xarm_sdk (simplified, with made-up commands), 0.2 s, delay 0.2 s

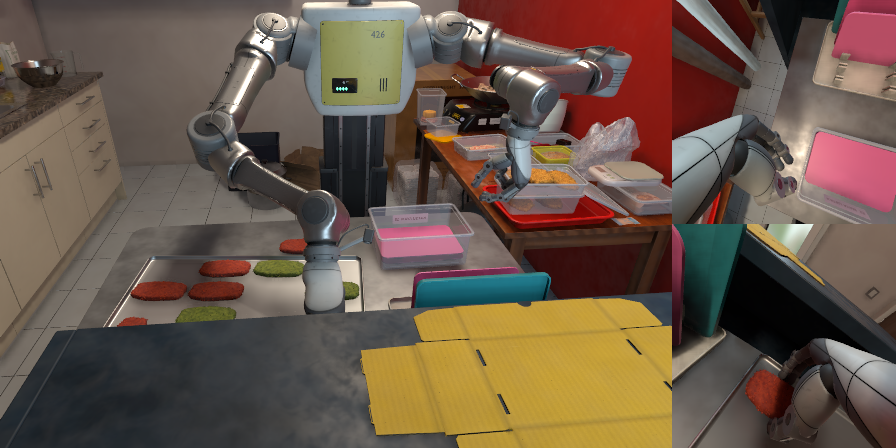R 786 -111 20, 2 0 -100, 100 -5 2, 56, tips 12 13 134, 25 86 135, 7 86 135, -11 44 67. L 465 245 162, -44 -57 -69, -38 -58 72, 17, tips 16 -34 134, 25 -67 135, 7 -67 135, -11 -43 71. Base. Camera 1420 -132 614, -87 4 -48, 5 100 -1
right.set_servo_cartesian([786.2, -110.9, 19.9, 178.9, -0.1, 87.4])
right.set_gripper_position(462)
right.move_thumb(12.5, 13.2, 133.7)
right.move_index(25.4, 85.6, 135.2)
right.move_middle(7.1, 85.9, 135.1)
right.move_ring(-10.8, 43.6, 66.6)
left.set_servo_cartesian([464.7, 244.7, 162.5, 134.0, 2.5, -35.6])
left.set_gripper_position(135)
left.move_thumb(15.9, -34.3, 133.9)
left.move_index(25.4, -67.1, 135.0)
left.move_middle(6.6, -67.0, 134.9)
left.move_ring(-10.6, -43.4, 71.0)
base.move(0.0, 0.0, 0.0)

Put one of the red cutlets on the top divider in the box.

right.set_servo_cartesian([783.8, -110.4, 47.5, 178.6, -0.3, 87.8])
right.set_gripper_position(337)
right.move_thumb(13.4, 22.2, 133.0)
right.move_index(25.2, 81.9, 134.9)
right.move_middle(7.1, 82.0, 134.5)
right.move_ring(-10.8, 44.1, 63.6)
left.set_servo_cartesian([465.5, 244.8, 162.2, 134.0, 2.5, -35.6])
left.set_gripper_position(137)
left.move_thumb(15.7, -34.4, 133.9)
left.move_index(25.4, -67.2, 135.0)
left.move_middle(7.4, -67.8, 135.3)
left.move_ring(-10.6, -43.3, 70.3)
base.move(-0.1, -0.2, 0.0)
